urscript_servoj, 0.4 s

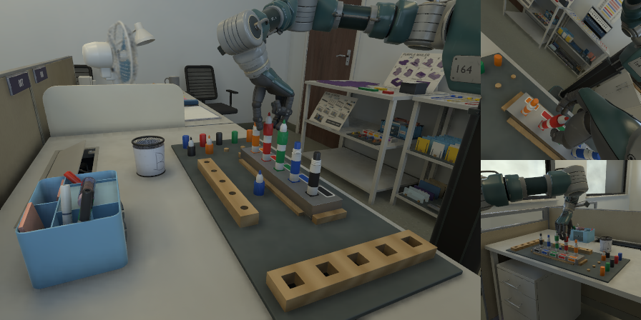R joints 99 37 -111 79 -61 105 33, 503 -202 134, 4 1 -100, -99 -12 -4, 33, tips 15 22 124, 24 70 125, 6 71 125, -10 40 66, -21 39 59. Torso joints 622. Base. Camera 840 393 304, -38 -85 -36, -92 40 3
servoj([1.7300, 0.6474, -1.9451, 1.3813, -1.0714, 1.8338, 0.5719])
rq_move(167)
set_thumb([0.015, 0.022, 0.124])
set_index([0.024, 0.070, 0.125])
set_middle([0.006, 0.071, 0.125])
set_ring([-0.010, 0.040, 0.066])
set_little([-0.021, 0.039, 0.059])
set_torso([0.622])
set_base([0.000, 0.000, 0.0000])

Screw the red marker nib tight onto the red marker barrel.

servoj([1.8309, 0.5898, -2.0592, 1.6368, -1.4372, 1.8353, -0.0950])
set_thumb([0.015, 0.023, 0.124])
set_index([0.024, 0.071, 0.126])
set_ring([-0.010, 0.040, 0.065])
